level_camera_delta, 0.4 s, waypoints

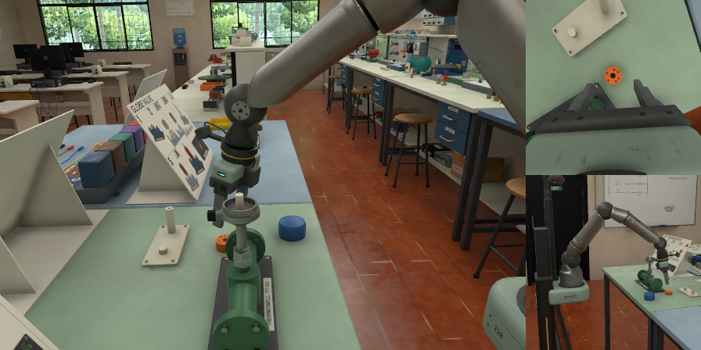R -75 342 693, -19 98 9, 43 0 90, 74. Camera 428, -1 36 93, 100 2 0

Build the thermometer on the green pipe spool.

R492543503500500500491
